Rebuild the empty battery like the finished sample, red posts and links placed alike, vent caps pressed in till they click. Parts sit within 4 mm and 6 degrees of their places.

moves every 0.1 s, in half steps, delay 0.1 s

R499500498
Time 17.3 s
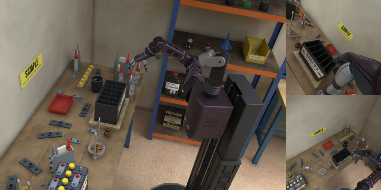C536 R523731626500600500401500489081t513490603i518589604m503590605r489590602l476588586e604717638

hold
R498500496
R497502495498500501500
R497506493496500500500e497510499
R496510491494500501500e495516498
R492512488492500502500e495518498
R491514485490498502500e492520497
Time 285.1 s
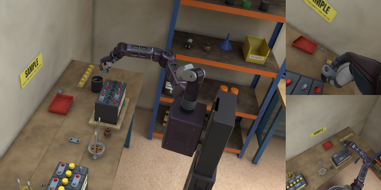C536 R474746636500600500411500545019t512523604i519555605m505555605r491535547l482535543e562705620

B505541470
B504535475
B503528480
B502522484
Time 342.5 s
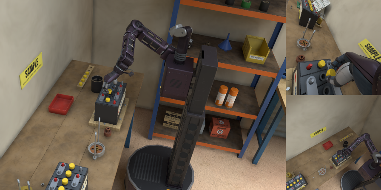C536 R485751594500600500415500448017t513524604i520553605m505555606r491536547l482535543e512687672

R503512496t500513496i499493498m500492496
R505526496
R505532496
R503528496e494508492
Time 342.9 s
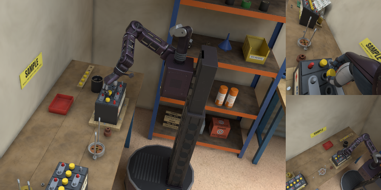C536 R485754594500600500415500448017t512524604i520552605m505555605r491536547l482535543e511689671

R501524497
R501520497
R502512499
R502504499
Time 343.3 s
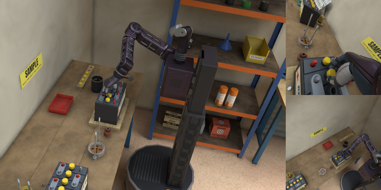C536 R485758594500600500415500448017t512524604i520552605m505555605r491536547l482535543e510691670

hold
hold
Rt501507498i500497499m500496499
R502498499t501500500i500500501m500499500
Rt500498500i500502500m500502500
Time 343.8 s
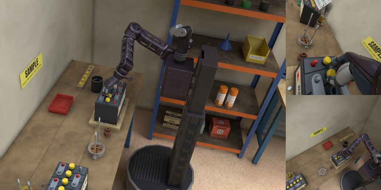C536 R485758594500600500415500448017t512524604i520552605m505555605r491536547l482535543e510691670

Rt500496500i500504500m500504500
Rt500495500i500508499m500506499r500500501l500500501
Rt500495500m500505500r500499504l501498502
Rt500497500m500503500r500499503l500499504
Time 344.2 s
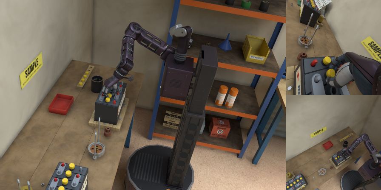C536 R485758594500600500415500448025t512520604i520557605m505559605r491536547l482535543e510691670

R501490497t500499500r500499505l500499503
R501472497r500500503
R496454506500502500500t500498500i500502500m500502500r500500503l500500503
R490442520500504500500
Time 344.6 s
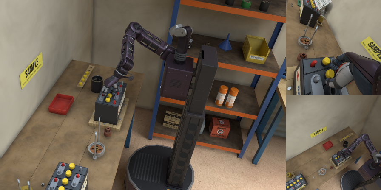C536 R485756594500600500415500448032t512517604i520562605m505561605r491535552l482533547e510690670

R477448546500506500500r500500502
R462462575500508500500l501500501
R452484600500508500500l501500501e525504581
R447500609500510500500r500499501e526514583
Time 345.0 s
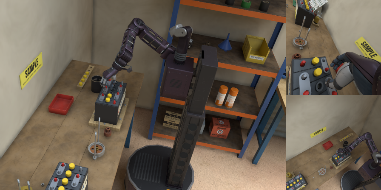C536 R481747602500600500413500451035t512516604i520563605m505563605r491535555l482533549e514686678

R447510609500510500500e525520577
R447516604502510499500
R447518604503508501500
R447520604503510501500
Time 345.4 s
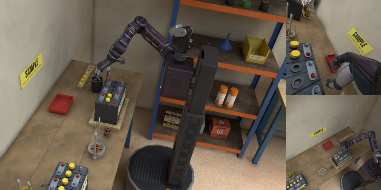C536 R469748626500600500409500458035t512516604i520563605m505563605r492534556l482533550e520692697

R448524606501510502500
R449524603500510500500e522530547
R447528604500510500500e519530540
R447528604500510500500
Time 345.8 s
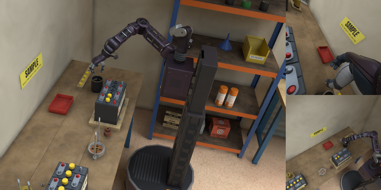C536 R460752644500600500407500463035t512516604i520563605m505563605r492534556l482533550e523697705

R449532603501510502500
R450536601501508502500
R451540598503510501500
R451544598503510501500
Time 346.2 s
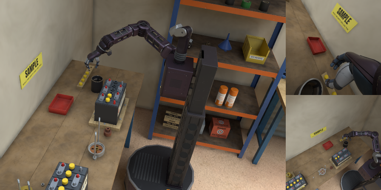C536 R449759664500600499405500468035t512516604i520563605m505563605r492534556l482533550e525704711

R452550595501510502500e491544504
R455560592500510500500e488544497
R460568579500508500500
R467574562501508502500
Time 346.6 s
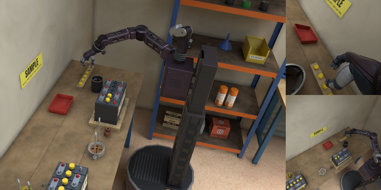C536 R440769684500600500403500475035t512516604i520563605m505563605r492534556l482533550e524713712

R478570543501508502500
R489562523
R495546509501504502500
R500530500
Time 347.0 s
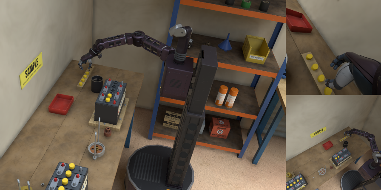C536 R435783694501600499402500479035t512516604i520563605m505563605r492534556l482533550e521723710

R502514499
R501506497
hold
hold
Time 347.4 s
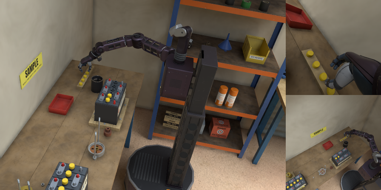C536 R434787694500600500402500480035t512516604i520563605m505563605r492534556l482533550e521725709

hold
hold
hold
R503498496
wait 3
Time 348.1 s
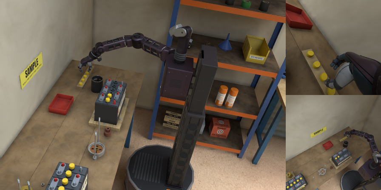C536 R434787694500600500402500480035t512516604i520563605m505563605r492534556l482533550e521725709

R504512498502500499500
R504528498
R503542496
R501544497
R501538497
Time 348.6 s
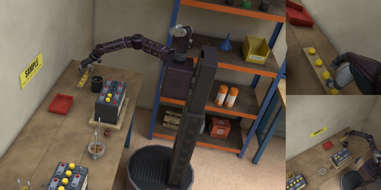C536 R435792694500600500402500480035t512516604i520563605m505563605r492534556l482533550e520728709

R501530497
R501516497
hold
hold
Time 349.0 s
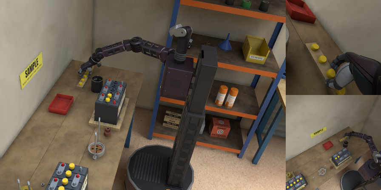C536 R435798694500600500402500480035t512516604i520563605m505563605r492534556l482533550e519732707

hold
Rt500511500i500489500m500488500
hold
Rt500511500i499489500m500488500
Rt501502500i499500500m500499499
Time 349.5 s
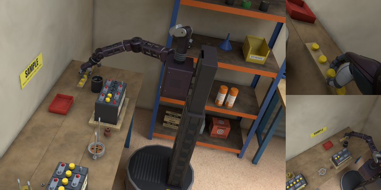C536 R435798694500600500402500480021t512522604i521556605m505556606r492534556l482533550e519732707

Rt501507498i499500499m500497498r500500498l500500499
Rt502512496i499498499m499496497l500500498
R502496499t501509497r500500497
R502490499t500509498i500495499m500493498l501500498
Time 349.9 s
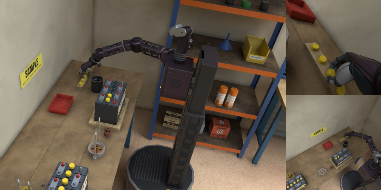C536 R435798694500600500402500480019t513524604i520555605m505555605r492534554l482533549e519732707

R501480497r500500498l501500498
R503472496r500500498e503478505
R503460496m500494498r500500498l500500498e503470507
R504446494500496500500e507468510
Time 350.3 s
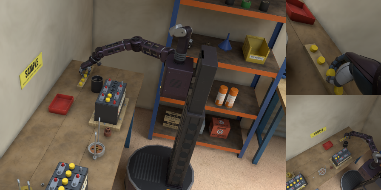C536 R435796694500600500402500480018t513524604i520554605m506554605r492534552l483533547e520730708

R507426486500494500500t500510497r500500498l500500498e509458515
R514406474500492500500e517442517
R525398459500492500500
R535402442500490500500t500510497r500501498l500501499
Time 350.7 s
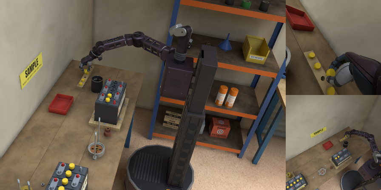C536 R436782692500600500403500477018t512524604i520554605m506555605r492533550l482533545e522721710

R541412428499490498500t500512497i499496499m499493497
R549422415499490498500t500513496i499495499m499492497l500501499
R552432409499490498500t501514496r500501499l500501499
R556442403500490500500
